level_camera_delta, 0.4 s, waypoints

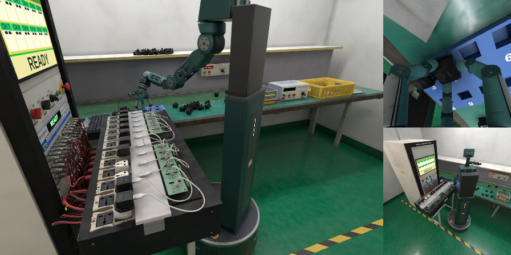R -343 479 1351, 2 100 -6, 68 3 73, 37, tips 0 -27 152, 22 13 151, -24 14 152. Base. Camera 540, -1 41 91, 100 2 0

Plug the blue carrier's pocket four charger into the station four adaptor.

R493437490516492513485t500520491i478487488m525484485 B500500500
